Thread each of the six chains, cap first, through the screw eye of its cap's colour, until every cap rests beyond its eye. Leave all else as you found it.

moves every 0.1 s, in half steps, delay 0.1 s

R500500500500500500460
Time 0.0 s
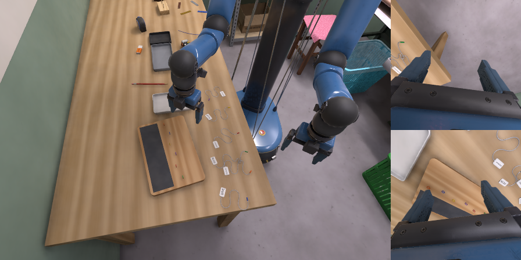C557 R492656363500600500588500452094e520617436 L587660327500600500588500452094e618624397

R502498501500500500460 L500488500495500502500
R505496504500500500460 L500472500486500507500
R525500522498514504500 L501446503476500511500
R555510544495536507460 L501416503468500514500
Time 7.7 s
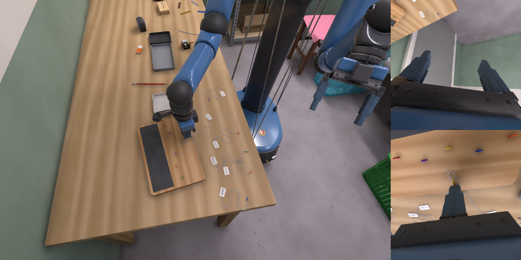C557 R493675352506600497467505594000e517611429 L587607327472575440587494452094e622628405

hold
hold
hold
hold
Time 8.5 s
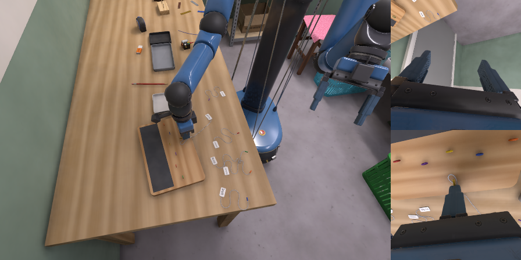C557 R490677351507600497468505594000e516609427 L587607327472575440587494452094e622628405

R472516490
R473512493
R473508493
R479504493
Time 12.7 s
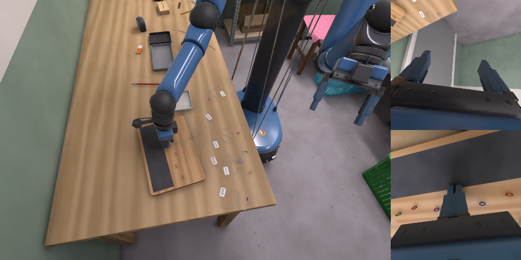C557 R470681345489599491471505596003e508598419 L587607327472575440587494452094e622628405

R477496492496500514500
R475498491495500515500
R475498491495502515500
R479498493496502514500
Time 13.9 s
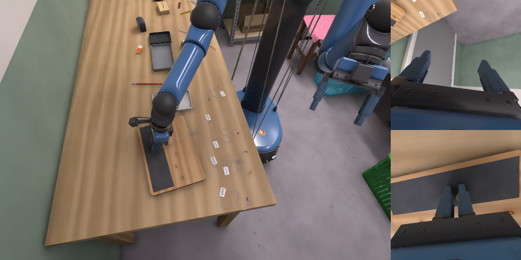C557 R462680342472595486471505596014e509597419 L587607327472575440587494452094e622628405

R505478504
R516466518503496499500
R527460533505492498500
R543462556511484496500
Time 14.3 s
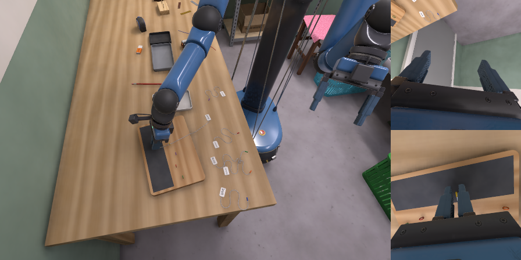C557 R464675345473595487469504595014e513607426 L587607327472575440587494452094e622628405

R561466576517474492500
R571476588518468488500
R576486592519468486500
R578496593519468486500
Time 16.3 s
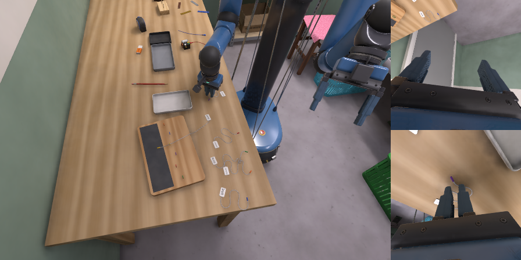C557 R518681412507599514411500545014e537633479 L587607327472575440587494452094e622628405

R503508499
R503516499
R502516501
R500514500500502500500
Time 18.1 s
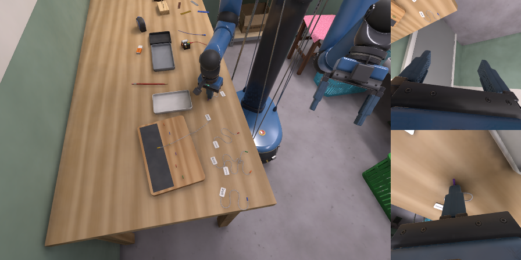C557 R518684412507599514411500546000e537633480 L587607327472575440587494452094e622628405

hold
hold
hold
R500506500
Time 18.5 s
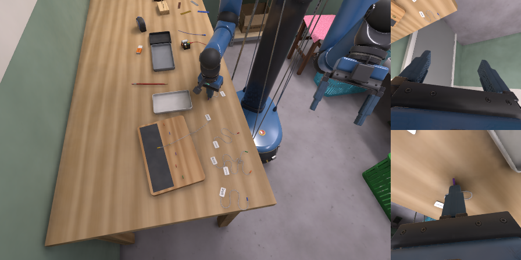C557 R518683412507599514411500546000e537633479 L587607327472575440587494452094e622628405

R500512500500500500514
R500510500
hold
hold
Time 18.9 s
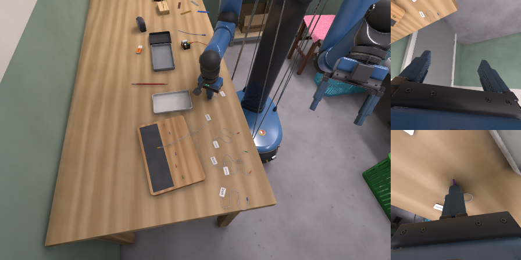C557 R518685412507599514411500546006e537633480 L587607327472575440587494452094e622628405

hold
hold
hold
hold
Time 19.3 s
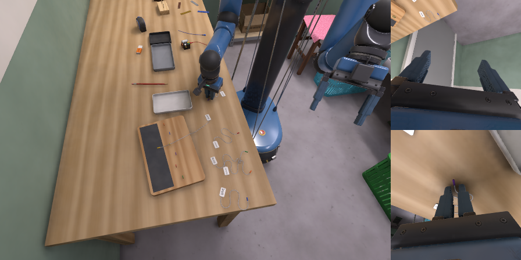C557 R518685412507599514411500546014e537633480 L587607327472575440587494452094e622628405

R500494500500504500500
R499488497500506500500
R499496497500504500500
R500508500
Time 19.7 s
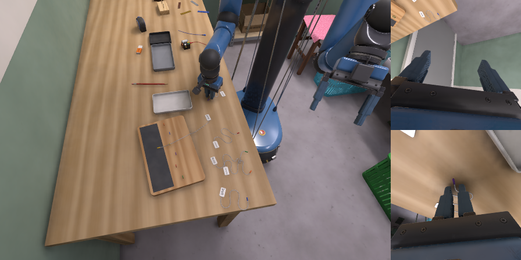C557 R518684411508599513412500548014e537633479 L587607327472575440587494452094e622628405

R500510500
R500506500
hold
R500502500500500500486
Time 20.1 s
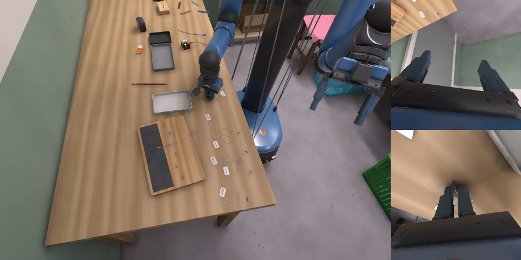C557 R518685411508599514412500548014e537633479 L587607327472575440587494452094e622628405

hold
hold
hold
hold
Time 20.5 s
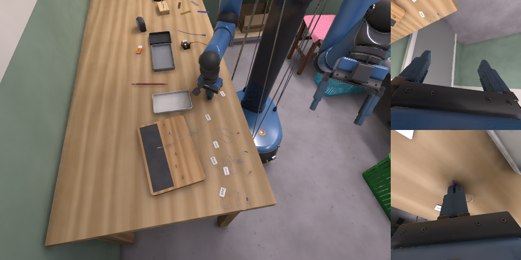C557 R518685411508599514413500548003e537633479 L587607327472575440587494452094e622628405

hold
R500488500
R501470494497502501500
R500446476488508503500
R498428455479516508500
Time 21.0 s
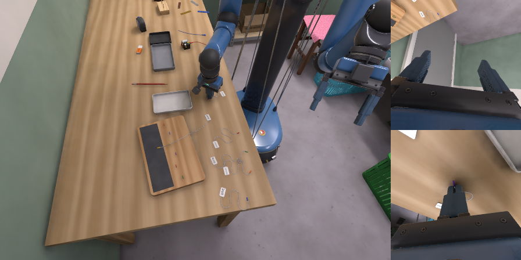C557 R518680410507599511413501550003e537633479 L587607327472575440587494452094e622628405

R495424432477524508500
R493430416478530506500
R489438404483534504500
R486446398487534499500
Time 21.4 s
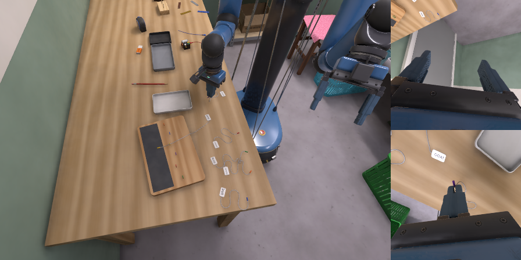C557 R517664394502600494425506566003e534631468 L587607327472575440588494452094e622628405

R484452395493532497500
R481456394497530497500
R476458394503530497500
R472462394508532497500
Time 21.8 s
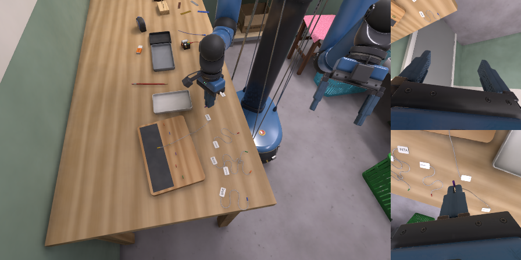C557 R513654370502599490443510582003e529623445 L587607327472575440588494452094e622628405

R468468403513530495500
R464474412518528495500
R459480428515522496500
R457484442505514498500
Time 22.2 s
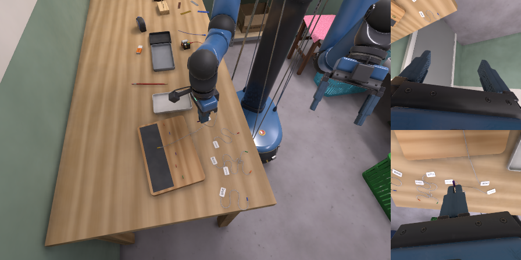C557 R506648349505600501463501593003e522605421 L587607327472575440588494452094e622628405

R462490462500508500500
R473496482
R485500495
hold
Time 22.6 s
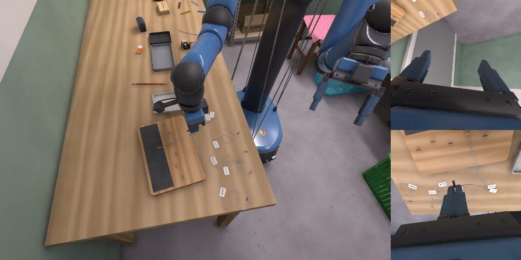C557 R499646342506600502468500595003e518598416 L587607327472575440587494452094e622628405

hold
hold
R500502500 L500502500
R500510500e502512501 L500510500e502510501
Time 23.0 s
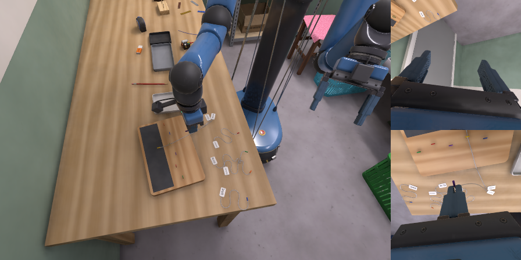C557 R498646342505600502468500595003e518598416 L587607327472575440588494452094e622628405

R500522500e502526501 L500522500e500526500
R500536500e502538501 L500536500e500538500
R500548500e501544503 L500548500e503544508
R500550500e501544503 L500550500e504544511
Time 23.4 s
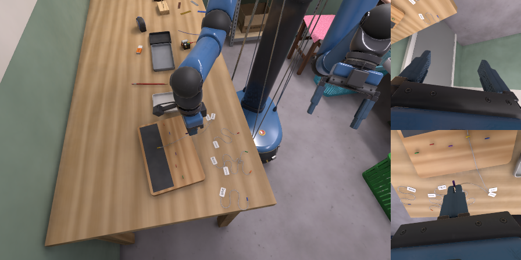C557 R498653342505600502468500595003e518606416 L587614327472575440588494452094e622635406

R500544500e502542501 L499544502e502542505
R500540500e500542500 L501540503e501542503
R500538500e500542500 L502538501e500540500
R500538500e502542501 L500538500e500540500
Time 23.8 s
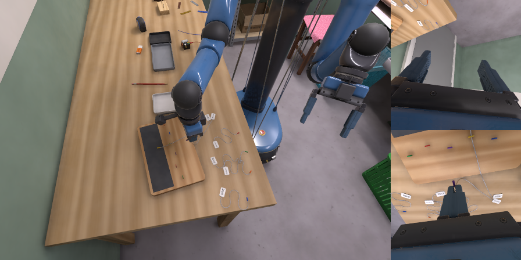C557 R498663342505600502468500595003e518615416 L587624327472575440588494452094e622645406

R500538500e502542501 L500538500e500540500
R500540500e502542501 L500540500e500540500
R500538500e500542500 L500538500e500540500
R500528500e500540500 L500528500e497538492
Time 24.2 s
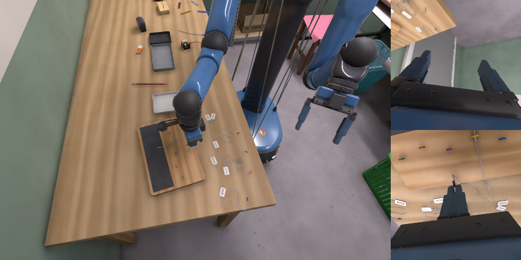C557 R498672342505600502468500595003e518624416 L587633327472575440587494452094e622654406

R500514500e500528500 L500514500e496524489
hold
hold
hold
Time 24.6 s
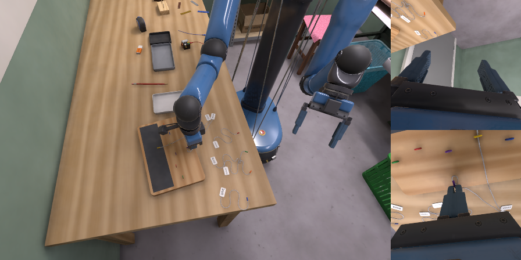C557 R498675341505600502468500595003e518627416 L587636327472575440587494452094e621657405

hold
R498502499
R488512497
R479520493
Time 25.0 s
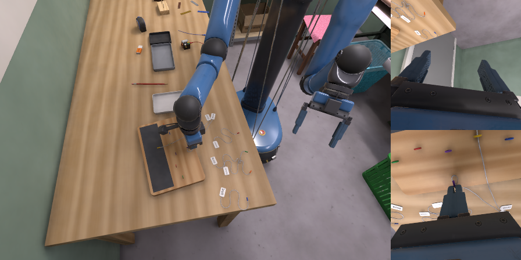C557 R498675341505600502468500595003e517626416 L587636327472575440587494452094e622657405

R475520493
R475518493
R475514491
R475510491
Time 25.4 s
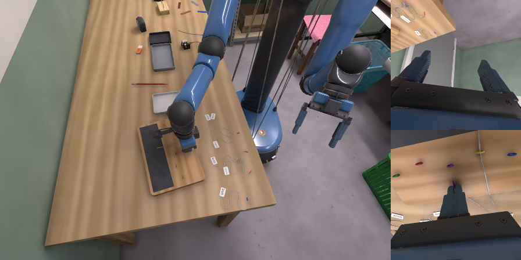C557 R492680340506600502468500595003e514622414 L587636327472575440587494452094e622657405

R479502493
R486500496
R491498496
R491498496
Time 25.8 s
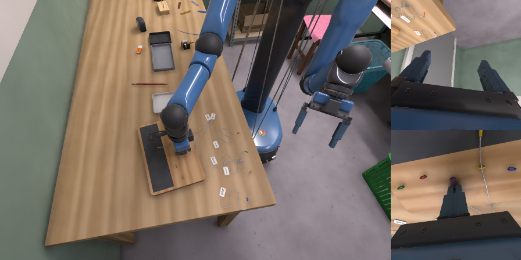C557 R488681338505600502468500595003e512619412 L587636327472575440587494452094e622657405

R492498499
R492498499
R493500497
R494500498499500502515
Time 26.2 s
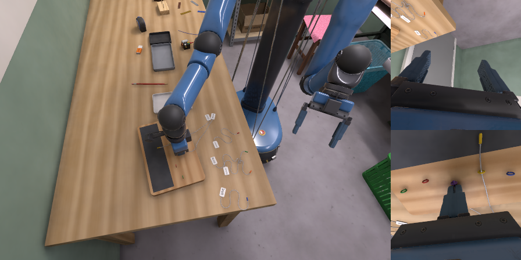C557 R486680338505600502468500595003e511616411 L587636327472575440587494452094e622657405

hold
R499500502500500500500
hold
R500500500
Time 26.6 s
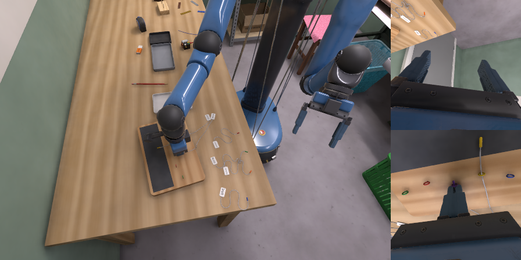C557 R486680337505600502468500595012e511617411 L587636327472575440587494452094e622657405

hold
hold
R500498500
R500496500
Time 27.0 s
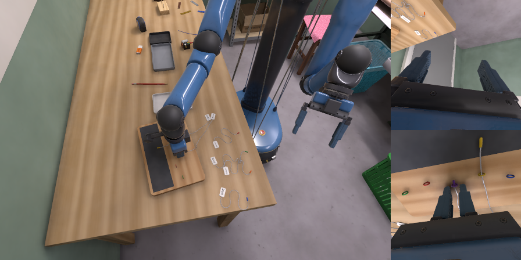C557 R486680337505600502468500595018e511616411 L587636327472575440587494452094e622657405

hold
hold
hold
R490500498498500504500
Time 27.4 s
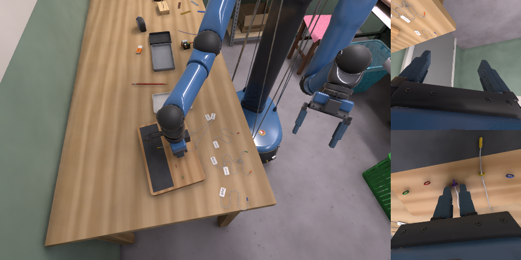C557 R486680337505600502468500595018e511616411 L587636327472575440587494452094e622657405

R478502495497500507500
R473502493496500509500
R472502490497500512500
R478502490498500510500
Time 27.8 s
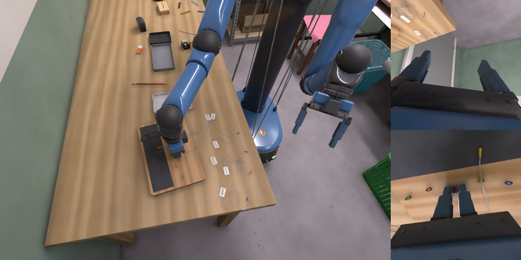C557 R481681336499600500468500595018e510615410 L587636327472575440587494452094e622657405

R487504494498500506500
R492504499
R497500501499500502500
R500498500
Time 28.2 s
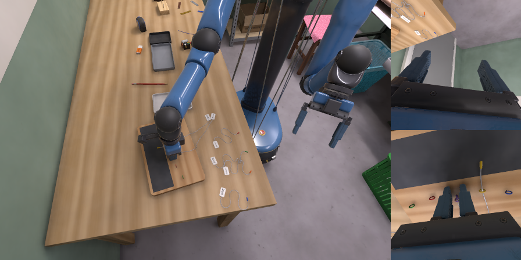C557 R478681335496600499468500595018e510614410 L587636327472575440587494452094e622657405

R503500499500500500482
hold
R500498500
hold
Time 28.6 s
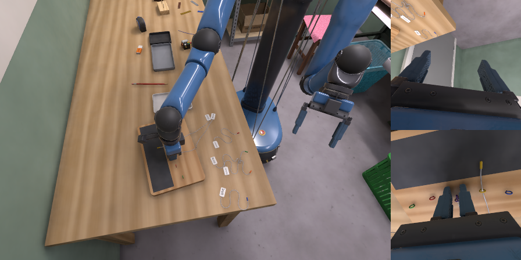C557 R479681335495600499468500595012e510614410 L587636327472575440587494452094e622657405

hold
hold
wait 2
R496498498499500502500
R490498498498500504500
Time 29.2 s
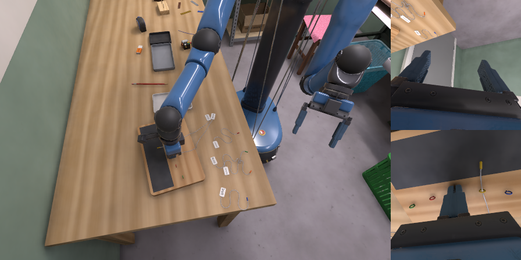C557 R478681335495600499468500595003e510614410 L587636327472575440587494452094e622657405

R485496495498500506500
R481496494497500507500
R476496494498500510500
R475498493498500510500
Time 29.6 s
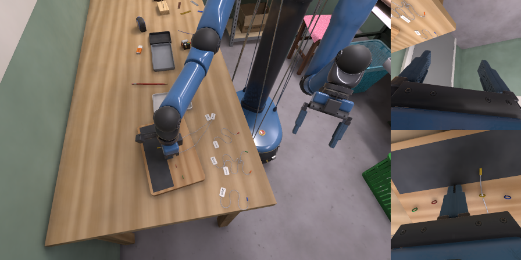C557 R475681334490599497468500595003e509612409 L587636327472575440587494452094e622657405

R475498491496500509500
R477500492496500509500
R481500494497500507500
R488500497498500504511
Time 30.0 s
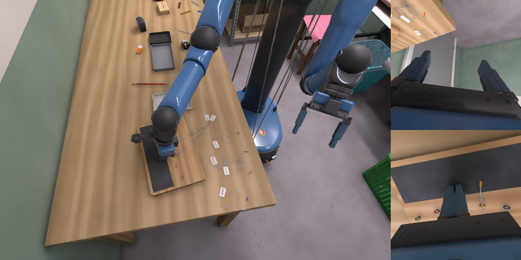C557 R469681332484598494468500595003e508610408 L587636327472575440587494452094e622657405

R494498498
hold
R500500500
hold
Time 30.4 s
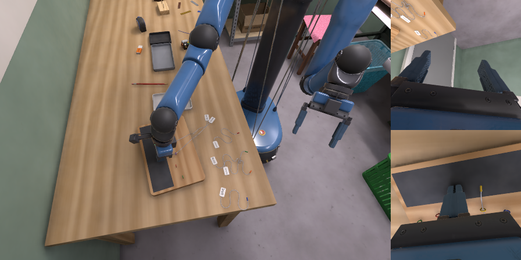C557 R468681331483598494468500595011e508609408 L587636327472575440587494452094e622657405

hold
hold
hold
R497484501 L498498499500500500460
R493464501499502502500 L490502493502498501460
